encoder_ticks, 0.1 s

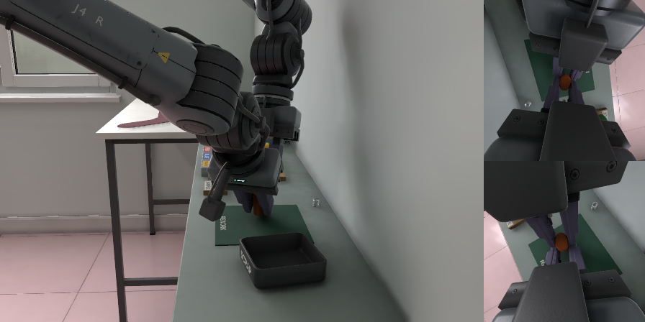R joints 5 21 -29 70 -43 -17 -2, 411 -99 848, 25 60 -76, 93 -37 0, 21. L joints 50 -3 -92 42 -53 -8 14, 418 -79 875, -12 -31 -94, -92 38 0, 20. Torso joints 665. Base. Camera 348 -783 1110, 5 96 -27, 100 -5 0
2107,2286,1724,2842,1557,1858,2026,21,2613,2012,1001,2530,1448,1962,2213,20,665,0,0,2048

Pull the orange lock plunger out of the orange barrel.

2109,2285,1723,2840,1559,1853,2028,0,2626,2040,1019,2594,1423,1944,2239,0,665,0,0,2048
